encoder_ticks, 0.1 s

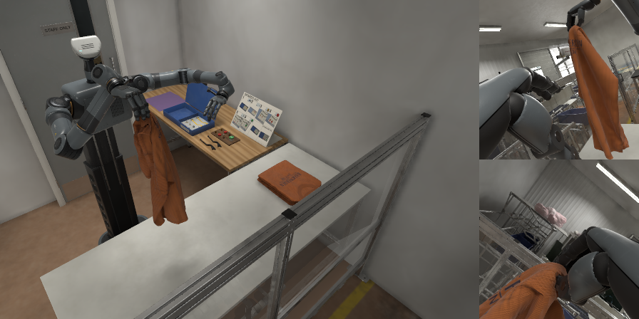R joints 72 35 -22 103 21 -94 42, 661 -117 1619, 56 0 -83, 83 0 56, 0, tips 19 43 121, 25 59 125, 6 59 127, -13 49 121. L joints 22 84 -6 92 155 -62 -51, 560 302 1402, 13 -68 -72, -49 59 -64, 96, tips 17 13 122, 29 -106 123, 6 -107 125, -18 -107 121. Torso joints 912. Base. Camera 1585 -662 2195, -51 61 -60, 75 66 2
2869,2442,1797,3224,2290,979,2523,0,19,43,121,25,59,125,6,59,127,-13,49,121,2294,3000,1983,3090,3806,1338,1466,96,17,13,122,29,-106,123,6,-107,125,-18,-107,121,912,0,0,2048

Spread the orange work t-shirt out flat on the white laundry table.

2870,2441,1797,3225,2290,978,2524,0,22,68,109,23,37,116,6,44,119,-13,50,121,2293,3001,1984,3091,3807,1338,1466,96,17,13,122,29,-106,123,6,-107,125,-18,-107,121,912,0,0,2048
